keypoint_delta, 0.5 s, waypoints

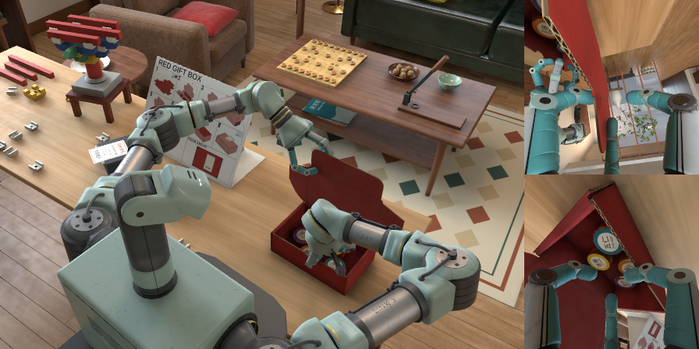R 164 981 813, 14 89 43, -98 5 21, 43, tips 0 -31 133, 23 14 130, -27 15 132. L 163 832 971, 69 58 -45, 39 23 89, 45, tips 0 31 136, 27 -16 136, -26 -14 136. Base. Camera 1806, 0 67 74, 100 0 0

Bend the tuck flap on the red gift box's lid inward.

R500506500510498499494500502i512505507m499501500 L488497478531470536507525520t500502499i506497499m492494499 B500500500
